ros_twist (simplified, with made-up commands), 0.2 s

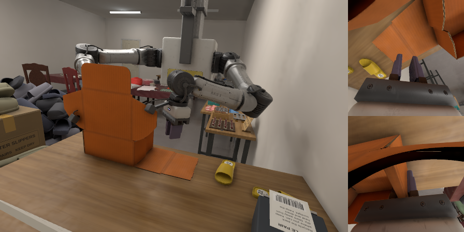R 565 -213 45, 0 0 -100, -2 -100 0, 9. L 571 92 116, 0 -6 -100, -72 -70 4, 20. Base. Camera 1108 239 351, -92 -25 -30, -29 95 8

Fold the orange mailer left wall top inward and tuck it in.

right_twist: {linear: {x: 0.000, y: 0.000, z: 0.000}, angular: {x: 0.00, y: 0.00, z: 0.00}}
right_gripper: {position: 0.008}
left_twist: {linear: {x: 0.004, y: 0.189, z: -0.017}, angular: {x: -0.15, y: 0.13, z: 1.42}}
left_gripper: {position: 0.000}
cmd_vel: {linear: {x: 0.000, y: 0.000}, angular: {z: 0.00}}
